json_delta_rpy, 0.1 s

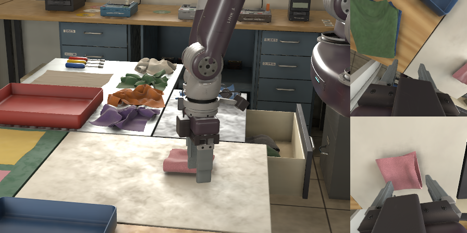R 445 -111 870, 0 15 -99, -4 -99 -15, 88. L 399 303 973, 0 0 -100, 35 -94 0, 56. Base. Camera 331 1312 1456, 11 -93 -34, -99 -12 2

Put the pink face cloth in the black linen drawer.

{"right": {"position": {"x": 0.4, "y": 2.3, "z": -2.4}, "rotation": {"roll": -0.6, "pitch": 0.1, "yaw": 0.2}, "grip": 1.00}}
